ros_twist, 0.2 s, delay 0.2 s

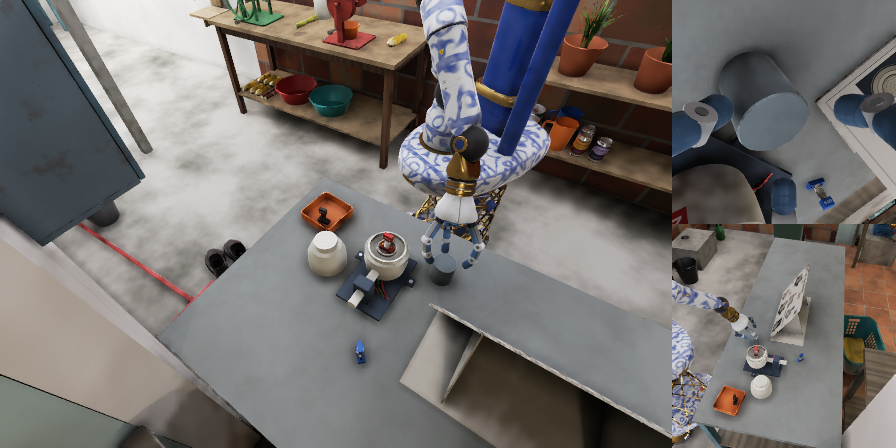R 397 378 81, 32 36 -88, 58 66 48, 70, tips 0 -43 146, 37 21 146, -37 22 147. Camera 809 649 716, -29 -58 -76, -86 50 -5

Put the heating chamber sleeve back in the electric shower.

twist: {linear: {x: 0.005, y: 0.001, z: -0.062}, angular: {x: 0.00, y: 0.00, z: 0.00}}
gripper: {position: 0.072}
thumb: {thumb_x: 0.000, thumb_y: 0.000, thumb_z: 0.000}
index: {index_x: 0.000, index_y: 0.000, index_z: 0.000}
middle: {middle_x: 0.000, middle_y: 0.000, middle_z: 0.000}
